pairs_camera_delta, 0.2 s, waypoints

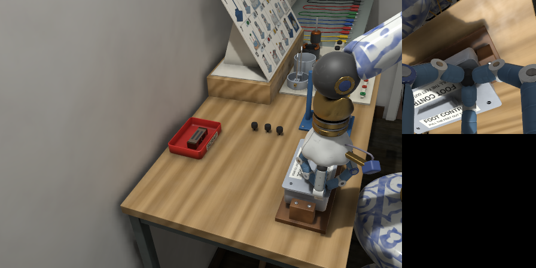R 239 108 755, 10 80 59, -99 13 -2, 12, tips 0 -15 132, 11 6 132, -12 7 132. Base. Camera 638, -10 -80 -59

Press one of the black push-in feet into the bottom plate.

position x=+0 y=+3 z=+2 grip=-12 thumb thumb_x=+0 thumb_y=+15 thumb_z=-12 index index_x=-20 index_y=-11 index_z=-17 middle middle_x=+19 middle_y=-12 middle_z=-16 | base forward=+0 left=+0 turn_left=+0.0
